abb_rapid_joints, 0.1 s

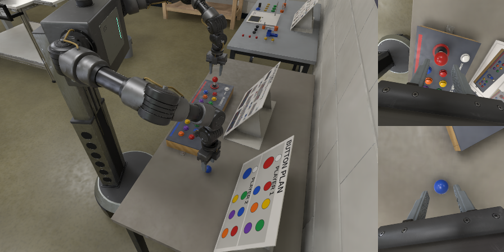R joints 86 31 -124 76 -53 5 -9, 565 -328 53, 0 0 -100, 54 84 0, 52. L joints 99 24 -127 82 -58 13 -138, 590 260 156, 0 0 -100, 96 -30 0, 46. Torso joints 882. Base. Camera 540 -949 907, -7 71 -70, 100 8 -1
T_ROB_R: MoveAbsJ [85.7,31.2,-124.4,76.2,-53.4,4.8,-9.5], vmax, fine, tool0;
T_ROB_R: g_MoveTo 52.1;
T_ROB_L: MoveAbsJ [99.0,23.9,-127.1,81.8,-57.5,12.7,-138.3], vmax, fine, tool0;
T_ROB_L: g_MoveTo 46.3;
Set_torso [881.8];
Set_base [0.0,0.0,0.0];

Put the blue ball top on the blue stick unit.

T_ROB_R: MoveAbsJ [83.2,30.0,-124.5,73.5,-51.8,4.5,-10.4], vmax, fine, tool0;
